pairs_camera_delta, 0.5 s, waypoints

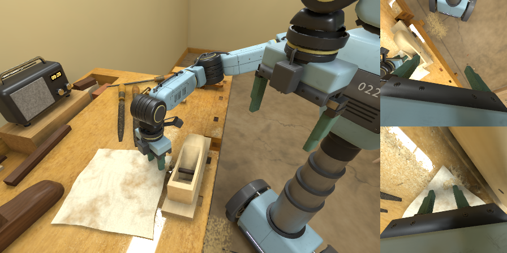R -110 116 635, -2 76 64, 70 47 -53, 44. L 160 -8 346, -2 76 65, 52 56 -64, 110. Camera 517, 2 -76 -65

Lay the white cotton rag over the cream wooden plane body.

R: position x=+0 y=+2 z=+2 rotation rx=-0.1 ry=+0.0 rz=+0.0 grip=-20 | L: position x=-1 y=+0 z=+0
